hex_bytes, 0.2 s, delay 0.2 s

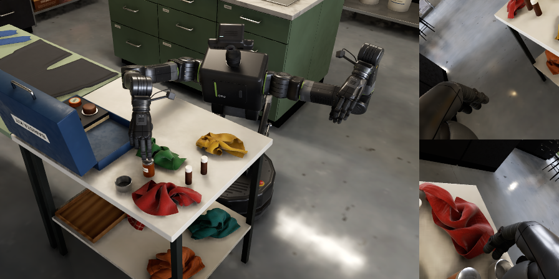R -188 931 1133, 0 100 0, 7 0 -100, 60, tips 15 10 125, 24 85 125, 7 85 125, -10 40 66, -21 39 60. L 504 840 1272, 0 100 0, 66 0 75, 96, tips 15 12 123, 21 -106 124, 4 -106 125, -13 -107 122, -28 -104 102. Base. Camera 1044, 2 61 79, 100 -3 0

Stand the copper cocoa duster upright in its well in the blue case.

7F57FD8E8800800800607800800800800800800800800800800800800800800800800800800800800800000800800800800800800800800800800800800800800800800800800
